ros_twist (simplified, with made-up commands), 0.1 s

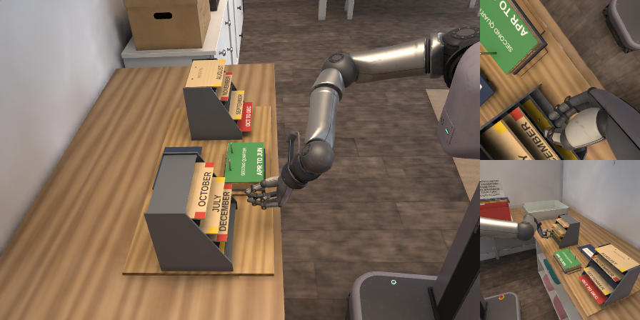R 543 80 884, 97 6 -24, -23 -12 -97, 10, tips 12 28 104, 20 51 105, 5 51 105, -9 34 55. Base. Camera 433 758 1561, 15 -76 -64, -99 -14 -6

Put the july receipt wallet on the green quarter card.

twist: {linear: {x: 0.075, y: 0.073, z: 0.021}, angular: {x: 0.09, y: 0.51, z: -0.01}}
gripper: {position: 0.010}
thumb: {thumb_x: 0.000, thumb_y: 0.000, thumb_z: 0.000}
index: {index_x: 0.000, index_y: 0.000, index_z: 0.000}
middle: {middle_x: 0.000, middle_y: 0.000, middle_z: 0.000}
ring: {ring_x: 0.000, ring_y: 0.000, ring_z: 0.000}
cmd_vel: {linear: {x: 0.000, y: 0.000}, angular: {z: 0.00}}
